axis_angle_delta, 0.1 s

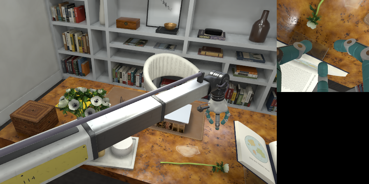R 780 -577 294, 0 -19 -98, 100 2 0, 41, tips 0 -28 146, 25 14 147, -25 14 147. Camera -78 -438 978, 80 25 -55, 31 -95 2

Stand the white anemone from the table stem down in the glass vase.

position: 0.0 0.0 -2.8; rotation: -1.00 0.03 -0.01 0.7; gripper: 4.1; thumb: 0.0 0.0 0.0; index: 0.0 0.0 0.0; middle: 0.0 0.0 0.0
